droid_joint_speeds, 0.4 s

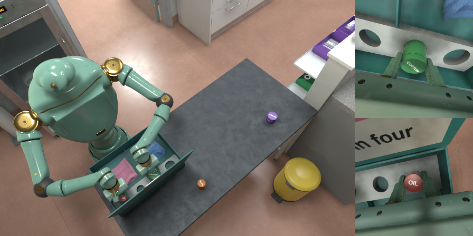R joints 67 25 -73 95 77 -104 -84, 545 -104 70, 35 -1 -94, 1 -100 1, 33. L joints 77 25 -88 94 81 -94 -80, 544 91 69, 35 0 -94, 0 100 0, 48. Torso joints 335. Base. Camera 1017 -4 1398, -43 27 -86, 63 78 -8

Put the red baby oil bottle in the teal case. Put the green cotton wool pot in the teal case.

[-0.04, -0.01, -0.01, -0.04, -0.07, 0.07, -0.04, 0.79, -0.04, -0.01, -0.01, -0.03, -0.06, 0.05, -0.03, 0.65, 0.000, 0.000, 0.000, 0.000]
